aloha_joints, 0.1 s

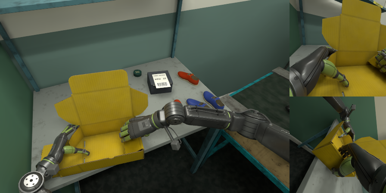R joints 55 21 -65 97 53 -54 -22, 505 58 38, 39 9 -92, 13 98 15, 62, tips 15 16 125, 21 96 126, 4 88 125, -13 85 122, -28 85 110. L joints 26 18 14 71 83 -66 -27, 593 250 38, 21 -80 -56, -90 7 -44, 96, tips 19 15 121, 21 -104 124, 4 -106 125, -13 -107 122, -28 -104 102. Torso joints 359. Base. Camera 150 196 657, 63 -33 -71, -46 -89 1
[0.453, 0.316, 0.250, 1.238, 1.446, -1.157, -0.477, 1.00, 0.019, 0.015, 0.121, 0.021, -0.104, 0.124, 0.004, -0.106, 0.125, -0.013, -0.107, 0.122, -0.028, -0.104, 0.102, 0.958, 0.372, -1.127, 1.702, 0.928, -0.935, -0.383, 0.64, 0.015, 0.016, 0.125, 0.021, 0.096, 0.126, 0.004, 0.088, 0.125, -0.013, 0.085, 0.122, -0.028, 0.085, 0.110, 0.359, 0.000, 0.000, 0.000]

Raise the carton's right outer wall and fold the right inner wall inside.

[0.448, 0.310, 0.253, 1.232, 1.449, -1.153, -0.502, 1.00, 0.011, 0.017, 0.120, 0.021, -0.100, 0.125, 0.004, -0.107, 0.125, -0.013, -0.107, 0.122, -0.028, -0.104, 0.102, 0.961, 0.373, -1.125, 1.689, 0.951, -0.949, -0.382, 0.57, 0.016, 0.020, 0.124, 0.021, 0.092, 0.126, 0.004, 0.084, 0.125, -0.013, 0.087, 0.122, -0.027, 0.089, 0.109, 0.359, 0.000, 0.000, 0.000]
